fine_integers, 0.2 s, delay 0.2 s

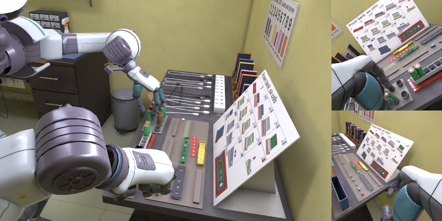R 755 -355 169, -17 25 -95, 85 52 -1, 11, tips 24 36 133, 26 80 135, 9 54 92. L 647 136 80, 4 0 -100, -100 1 -4, 24, tips 21 -36 153, 30 -80 155, 5 -80 155. Base. Camera 855 -712 578, -14 86 -50, 98 18 4
75504,-35524,16870,-13973,-24966,-2058,1083,2405,3592,13346,2588,8020,13540,870,5410,9242,64730,13634,7951,-21905,22082,-392,2383,2132,-3579,15303,3027,-7962,15495,533,-8044,15479,0,0,0

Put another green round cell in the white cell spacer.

75492,-35539,16877,-13973,-24965,-2059,1086,2400,3500,13297,2579,8034,13545,870,5434,9194,64733,13634,7152,-21901,22071,-411,2397,2147,-3574,15301,3026,-7983,15499,535,-8052,15475,6,8,-2
